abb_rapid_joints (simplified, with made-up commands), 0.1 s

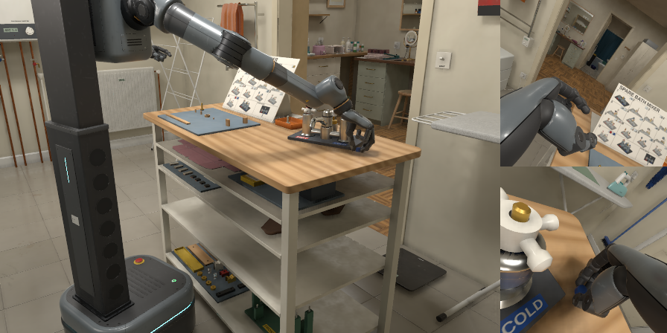R joints 12 66 -32 55 40 -41 71, 469 -746 873, -1 0 -100, 43 -90 0, 11, tips 17 31 123, 25 59 125, 6 59 124, -14 43 56. L joints 1 72 -3 96 131 -36 11, 587 358 1109, 19 -91 -38, -98 -21 0, 19, tips 17 -22 124, 26 -71 125, 6 -44 75, -13 -40 67. Torso joints 779. Base. Camera -808 -1313 1288, 73 60 -34, 63 -78 -1
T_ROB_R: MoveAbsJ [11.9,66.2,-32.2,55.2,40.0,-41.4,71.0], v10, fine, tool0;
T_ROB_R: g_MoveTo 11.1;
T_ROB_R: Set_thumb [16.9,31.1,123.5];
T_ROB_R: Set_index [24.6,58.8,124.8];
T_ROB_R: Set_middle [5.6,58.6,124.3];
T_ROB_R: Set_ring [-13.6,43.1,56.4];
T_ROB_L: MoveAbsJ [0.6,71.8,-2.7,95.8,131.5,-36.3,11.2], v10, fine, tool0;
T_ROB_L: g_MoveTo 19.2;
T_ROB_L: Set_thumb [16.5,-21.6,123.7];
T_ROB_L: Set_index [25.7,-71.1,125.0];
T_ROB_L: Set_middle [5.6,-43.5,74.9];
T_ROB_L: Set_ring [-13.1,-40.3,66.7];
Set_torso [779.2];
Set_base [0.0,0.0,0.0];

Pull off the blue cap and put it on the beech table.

T_ROB_R: MoveAbsJ [12.2,65.3,-32.5,54.1,39.2,-40.7,71.3], v80, fine, tool0;
T_ROB_R: g_MoveTo 0.0;
T_ROB_R: Set_thumb [18.2,43.5,119.5];
T_ROB_R: Set_index [23.6,51.1,122.0];
T_ROB_R: Set_middle [5.6,53.6,122.2];
T_ROB_R: Set_ring [-13.4,42.4,56.2];
T_ROB_L: MoveAbsJ [0.5,71.8,-2.6,95.8,131.5,-36.4,11.1], v10, fine, tool0;
T_ROB_L: Set_thumb [16.7,-20.8,123.5];
T_ROB_L: Set_index [26.0,-71.6,124.8];
T_ROB_L: Set_middle [5.6,-43.5,75.0];
T_ROB_L: Set_ring [-13.2,-39.8,66.3];
